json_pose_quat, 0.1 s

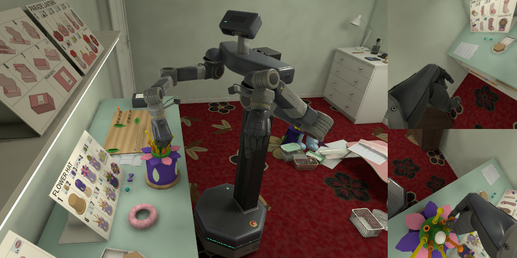R 501 162 1054, 3 -30 -95, -10 95 -30, 0, tips 15 35 125, 17 52 126, 7 44 64, -10 42 58, -21 41 52. L 302 520 1219, 0 0 -100, -64 -77 0, 26, tips 15 -18 125, 15 -75 126, 6 -44 74, -10 -40 66, -22 -39 60. Base. Camera 736 1095 1730, -32 -79 -53, -93 38 0
{"right": {"position": [0.501, 0.162, 1.054], "rotation": [0.006, -0.052, 0.987, -0.151], "gripper": 0.000, "thumb": [0.015, 0.035, 0.125], "index": [0.017, 0.052, 0.126], "middle": [0.007, 0.044, 0.064], "ring": [-0.010, 0.042, 0.058], "little": [-0.021, 0.041, 0.052]}, "left": {"position": [0.302, 0.520, 1.219], "rotation": [0.001, 0.940, -0.341, 0.003], "gripper": 0.026, "thumb": [0.015, -0.018, 0.125], "index": [0.015, -0.075, 0.126], "middle": [0.006, -0.044, 0.074], "ring": [-0.010, -0.040, 0.066], "little": [-0.022, -0.039, 0.060]}, "base": [0.000, 0.000, 0.000]}

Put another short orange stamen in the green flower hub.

{"right": {"thumb": [0.015, 0.033, 0.124], "index": [0.016, 0.054, 0.126], "middle": [0.007, 0.044, 0.065], "little": [-0.021, 0.040, 0.053]}, "left": {"index": [0.015, -0.075, 0.125]}}
